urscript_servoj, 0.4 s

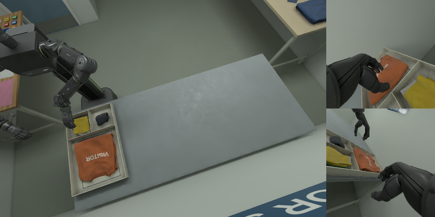R joints 108 59 -140 112 116 5 -28, 516 -176 193, 25 28 -93, 63 68 37, 39, tips 12 14 105, 18 65 105, 3 65 105, -11 65 102, -23 68 92. L joints 100 48 -122 121 26 -56 95, 530 145 205, 21 -3 -98, -97 14 -22, 37, tips 13 -15 104, 18 -64 105, 4 -64 105, -10 -65 103, -23 -67 92. Torso joints 798. Base. Camera 967 782 1187, -36 2 -93, 24 97 -7
servoj([1.8923, 1.0216, -2.4493, 1.9558, 2.0227, 0.0896, -0.4940]) # right
rq_move(133) # right
set_thumb([0.012, 0.014, 0.105]) # right
set_index([0.018, 0.065, 0.105]) # right
set_middle([0.003, 0.065, 0.105]) # right
set_ring([-0.011, 0.065, 0.102]) # right
set_little([-0.023, 0.068, 0.092]) # right
servoj([1.7446, 0.8364, -2.1315, 2.1181, 0.4516, -0.9695, 1.6501]) # left
rq_move(139) # left
set_thumb([0.013, -0.015, 0.104]) # left
set_index([0.018, -0.064, 0.105]) # left
set_middle([0.004, -0.064, 0.105]) # left
set_ring([-0.010, -0.065, 0.103]) # left
set_little([-0.023, -0.067, 0.092]) # left
set_torso([0.798])
set_base([0.000, 0.000, 0.0000])

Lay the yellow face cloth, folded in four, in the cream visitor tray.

servoj([1.9135, 1.0663, -2.4380, 1.9715, 2.0078, 0.0602, -0.4910]) # right
rq_move(0) # right
set_thumb([0.013, -0.011, 0.103]) # right
set_index([0.018, 0.086, 0.106]) # right
set_middle([0.003, 0.090, 0.105]) # right
set_ring([-0.011, 0.088, 0.102]) # right
set_little([-0.024, 0.088, 0.086]) # right
servoj([1.7703, 0.9908, -2.1446, 2.2410, 0.3549, -0.9711, 1.6252]) # left
rq_move(0) # left
set_thumb([0.013, 0.011, 0.103]) # left
set_index([0.018, -0.089, 0.105]) # left
set_middle([0.003, -0.089, 0.105]) # left
set_ring([-0.011, -0.089, 0.102]) # left
set_little([-0.023, -0.086, 0.086]) # left
set_base([0.000, 0.000, -0.0001])
